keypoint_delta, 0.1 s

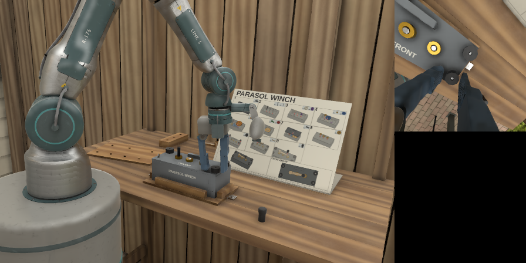R 82 368 943, 8 100 -2, 97 -9 -23, 36. Base. Camera 465, 1 27 96, 100 -4 0

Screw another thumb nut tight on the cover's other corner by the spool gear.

R499500502500501485500500538 B500500500
